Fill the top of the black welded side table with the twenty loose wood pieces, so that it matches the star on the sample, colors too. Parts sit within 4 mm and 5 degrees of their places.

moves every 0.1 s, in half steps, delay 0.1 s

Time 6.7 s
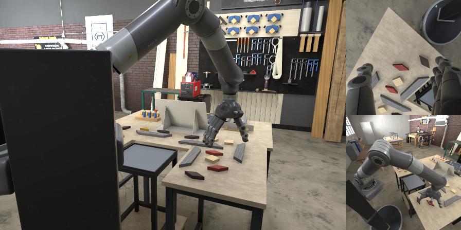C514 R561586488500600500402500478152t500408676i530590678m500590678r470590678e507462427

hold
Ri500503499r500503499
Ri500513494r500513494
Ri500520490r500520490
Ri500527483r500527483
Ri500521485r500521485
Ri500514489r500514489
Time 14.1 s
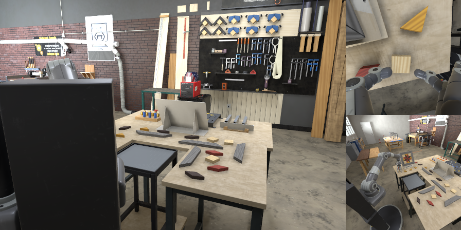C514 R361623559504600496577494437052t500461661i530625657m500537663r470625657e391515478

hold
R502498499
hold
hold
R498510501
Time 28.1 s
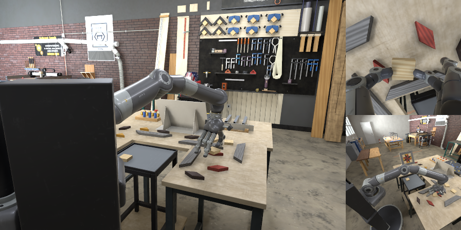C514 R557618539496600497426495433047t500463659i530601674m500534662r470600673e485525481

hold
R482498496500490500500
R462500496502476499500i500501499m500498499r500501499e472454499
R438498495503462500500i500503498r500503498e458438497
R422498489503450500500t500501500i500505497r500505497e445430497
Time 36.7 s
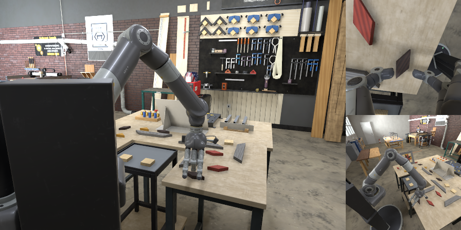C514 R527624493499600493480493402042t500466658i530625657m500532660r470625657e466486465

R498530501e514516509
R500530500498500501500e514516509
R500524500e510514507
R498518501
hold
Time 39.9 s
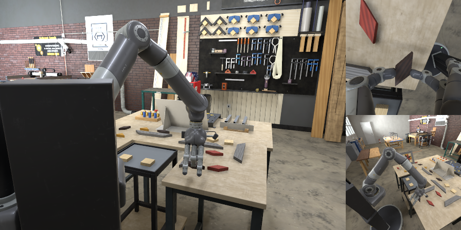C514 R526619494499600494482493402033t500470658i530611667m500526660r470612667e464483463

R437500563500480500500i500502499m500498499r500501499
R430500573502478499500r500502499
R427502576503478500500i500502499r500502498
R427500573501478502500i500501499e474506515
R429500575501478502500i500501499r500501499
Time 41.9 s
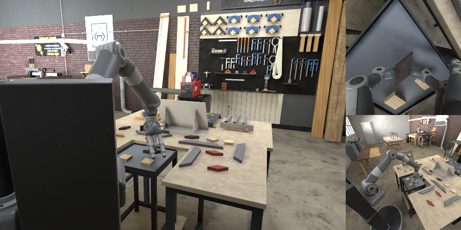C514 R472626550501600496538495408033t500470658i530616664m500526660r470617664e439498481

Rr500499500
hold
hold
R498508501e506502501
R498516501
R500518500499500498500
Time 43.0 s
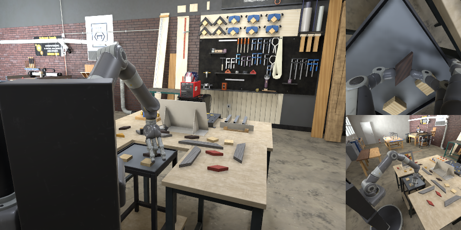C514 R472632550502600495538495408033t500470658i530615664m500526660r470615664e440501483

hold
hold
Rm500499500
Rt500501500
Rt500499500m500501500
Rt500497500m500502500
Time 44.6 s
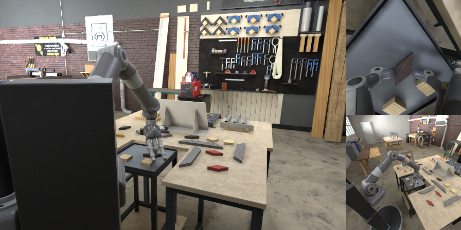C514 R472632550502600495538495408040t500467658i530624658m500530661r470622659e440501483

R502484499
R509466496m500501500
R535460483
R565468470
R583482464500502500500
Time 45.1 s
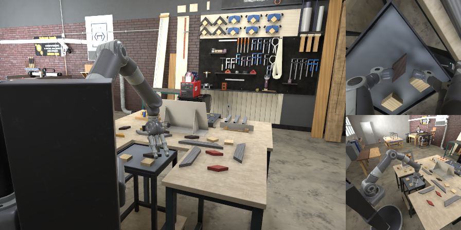C514 R478625548503600496538495408041t500467658i530624657m500531660r470622659e441497480

R588494460
R590498459498502501500r500503497
R591500458
R591502458499502498500e552500488
R590502459499502498500
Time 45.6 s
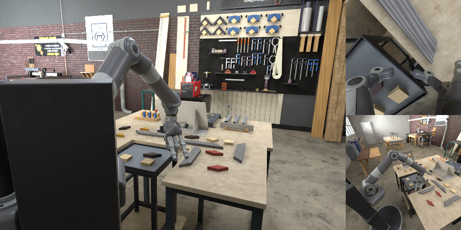C514 R503623537502600495537494407041t500467658i530624657m500531660r470622659e453495477

R590500459500502500500
R590500459500502500500
R591500461499502498500
R591500461499502498500
R590500459500502500500
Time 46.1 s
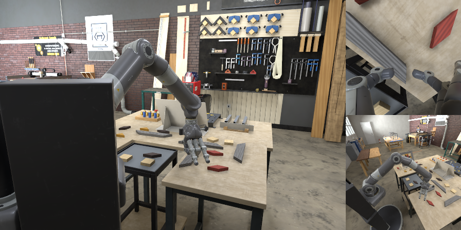C514 R528624525502600494535494407041t500467658i530624657m500531660r470622659e467496474

R588500458500502500500
R585500463500502500500
R579502465
R565502470499502498500
R552500476
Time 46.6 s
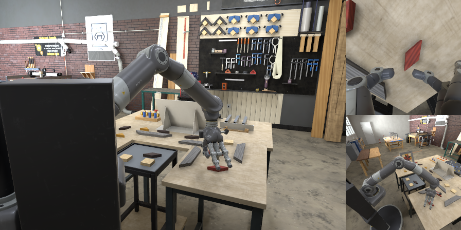C514 R552624515502600493533493406041t500467658i530624657m500531660r470622659e481502471

R533500485
R523500490
R509500496
hold
hold
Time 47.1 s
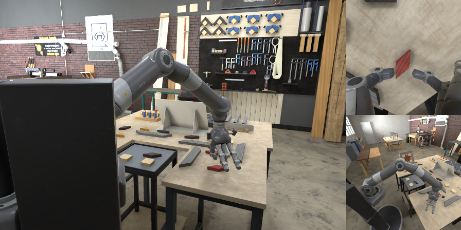C514 R559624511502600493533493406041t500467658i530624657m500531660r470622659e486505469

hold
hold
R500512500
R499524498
R500530500
R498528501e512512499
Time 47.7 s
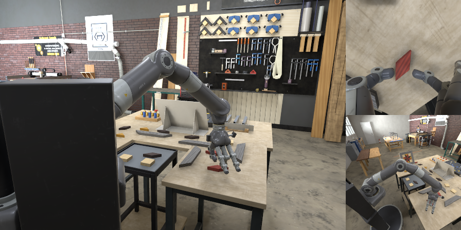C514 R559628511502600493533493406041t500467658i530624657m500531660r470622659e487506470

R498524501e512510499
R502518499e506508501
R500510500e501504502
Re498500501
hold
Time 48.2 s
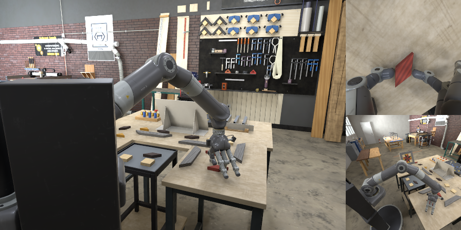C514 R559633511502600493533493406041t500467658i530624657m500531660r470622659e489509470

hold
R498500501501502502500t500505500m500496500r500503497
Rt500506500m500495500
Rm500495500
R497500500t500503500m500495500r500503497
R497498500t500499500i500499501m500497499r500502498
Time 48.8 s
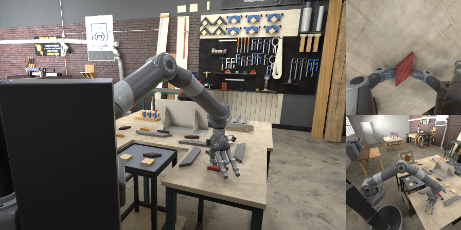C514 R559633511502600494532493406034t500471658i530624657m500528660r470622660e489509470

Ri500494505m500497498r500499500
R500496500t500501499i500493506m500496498r500498501
R500494500t500502499i500492506r500499501
R500490500i500493506m500498500r500501499
R500486500i500494504
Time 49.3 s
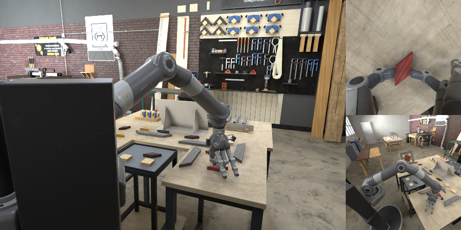C514 R558632511502600494532493405033t500470658i530618663m500526660r470615665e488508470

R500476500r500501499
R500466500t500502499i500499500m500497499r500497502
R500460500i500499501r500496503
R502460499
R500468497r500497502
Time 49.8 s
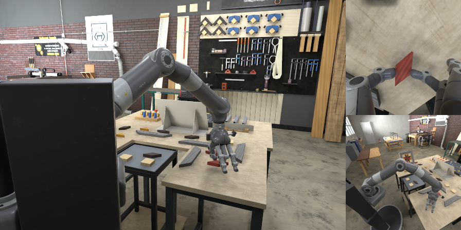C514 R558624512502600494532494405033t500471658i530612667m500526660r470615665e487504469

R500478500
R500488500
Rr500498501
hold
hold
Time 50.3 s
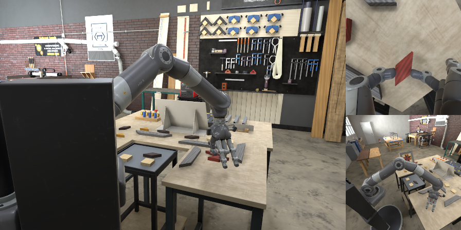C514 R558619511502600494532493406033t500471658i530611668m500526660r470611668e486501468

R482500509500494500500
R461500522500490500500i500501499m500498499r500501499
R438500535500484500500r500502499
R420500543500478500500i500502498r500503498
R411500545500476500500i500502498
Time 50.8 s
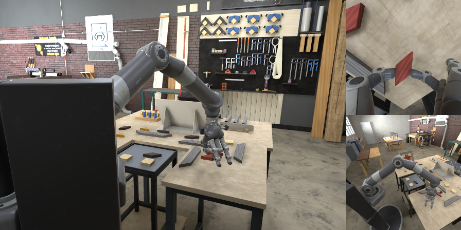C514 R548619517502600494541494409033t500471657i530611667m500526660r470612667e481499469

R408498548501476502500i500502498r500502499
R409498549501476502500i500502499r500502499
R409500549498476501500t500501500i500502499
R409500549498476501500
R408500550501476502500e465492507
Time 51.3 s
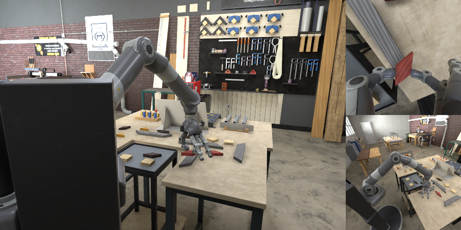C514 R523619531503600495562494421033t500471658i530615665m500526660r470615665e468494472

R409500549501476502500r500500499e468494507
R409500549500476503500
R408500550501474502500
R409500549500474500500
R411498548500476500500
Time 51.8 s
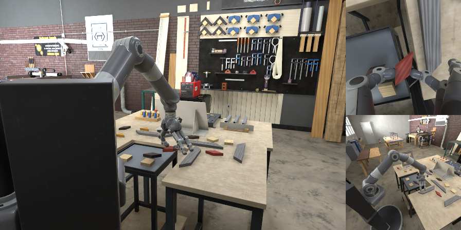C514 R497619545503600496579495439033t500470658i530615665m500526660r470614665e458494475

R409500549501476502500
R412504547501476502500
R417508543501478502500
R435516534500484500500
R455526524500488500500
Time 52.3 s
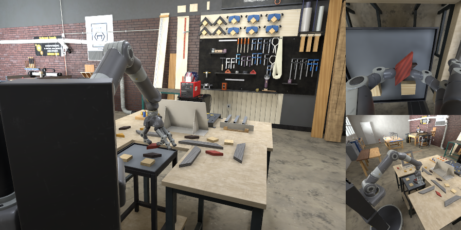C514 R473620558503600497591496458033t500470658i530615665m500526660r470614664e447497480

R477528513
R495522504
R502512499
hold
hold
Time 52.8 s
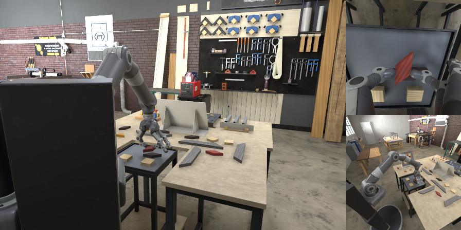C514 R468626560503600497592496461033t500470658i530615665m500526660r470614664e445501483

hold
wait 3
R500502500502498499500
R498504501
R497508500
R500510500
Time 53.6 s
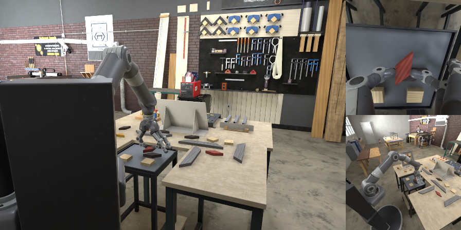C514 R468627560504600498592496462033t500470658i530615665m500526660r470614664e445501483

R500512500
R500510500
R500510500
R500512500
R500512500
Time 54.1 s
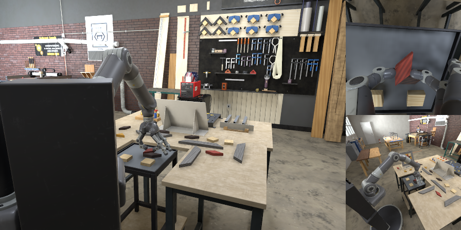C514 R468630560504600498592496462033t500470658i530615665m500526660r470614664e445503484

R500508500
R500504500
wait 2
Rm500499500r500501500
Rr500501500
Rt500499500m500501500r500499500
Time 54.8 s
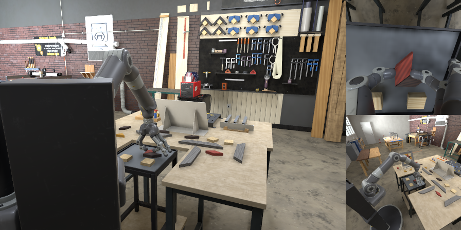C514 R468632560504600498592496462033t500470658i530615665m500526660r470615664e445504485

Rt500497500m500502500
Rt500496500m500504500
Rt500497500i500504497r500505497
Ri500507495r500506497
Ri500508494r500506496
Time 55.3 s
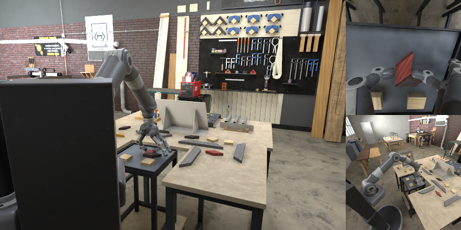C514 R468632560504600498592496462039t500468658i530615664m500530660r470615664e445504485

Ri500505495r500505496
Ri500503497r500503497
Ri500502498
Ri500505496r500505496
hold
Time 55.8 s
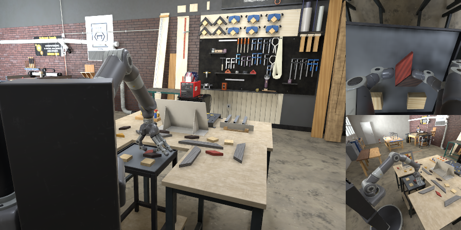C514 R468632560504600498592496462040t500467658i530621661m500530660r470621661e445504485

R500496500i500503497
R498482497r500501499
R491464492500504500500e499472483
R471454475503514500500
R448454454501526502500
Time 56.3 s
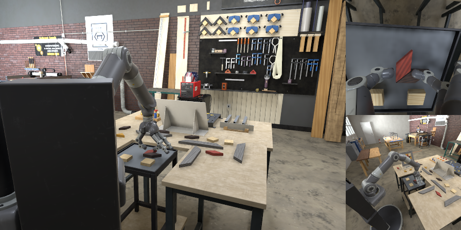C514 R468628559504600498592496461040t500467658i530625657m500530660r470625657e445501483

R429460443500532500500
R425470439500534500500
R423478435501536502500
R423480435501536502500
R421480437498536501500
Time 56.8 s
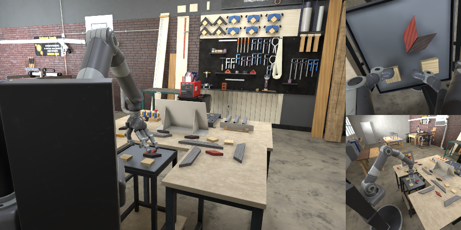C514 R449618544502600500576498435040t500467658i530625657m500530660r470625657e432485470

R421478437498536501500
R424478437500534500500
R424480437498534501500e467468447
R425482439500534503500
R432482444500532503500
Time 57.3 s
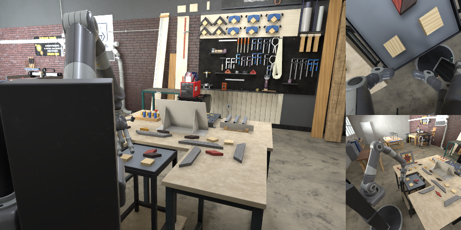C514 R427612526501600500549499413040t500467658i530625657m500530660r470625657e421474456

R442484451498526501500
R454488462498520501500
R469492476498514501500
R481494485498508501500
R491498492499504498500
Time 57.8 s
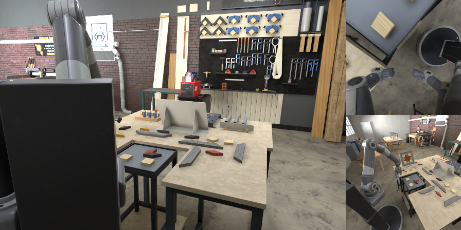C514 R413608514500600500527500404040t500467658i530625657m500530660r470625657e415468444

hold
hold
hold
B500500501
B500500509
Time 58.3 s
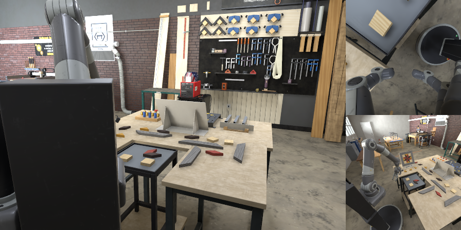C514 R412608513501600500525500403040t500467658i530625657m500530660r470625657e414468444

B500500523
B500500539
R497498500 B500500551
B500500560
R499500498 B500500566
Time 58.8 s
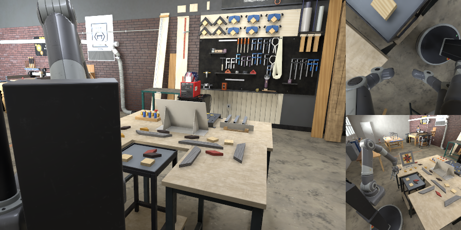C514 R398608509500600500536500407040t500467658i530625657m500530660r470625657e408468440

B500500567
B500500563
B500500555
B500500543
B500500529
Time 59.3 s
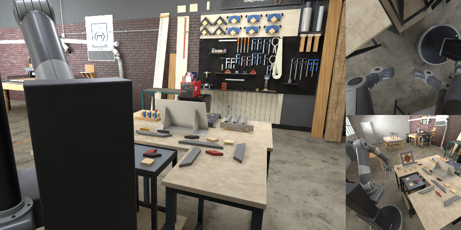C514 R369608495501600500557500418040t500467658i530625657m500530660r470625657e396468431

R501500502 B500500514
R502500503 B507500503
B520500498
R498502504498500501500 B534500498
B546500499
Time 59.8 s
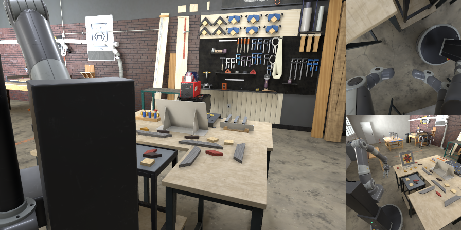C514 R362607494500600501562500421040t500467658i530625657m500530660r470625657e391468432

B552500499
B552500499
B546500499
B536500499
B522500499
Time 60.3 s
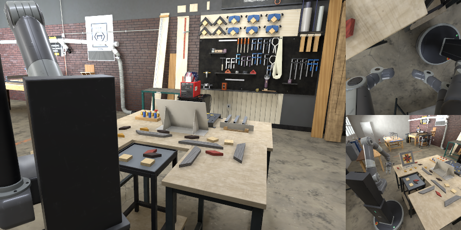C514 R346608517500600500561500421040t500467658i530625657m500530660r470625657e376468454

hold
hold
hold
hold
hold
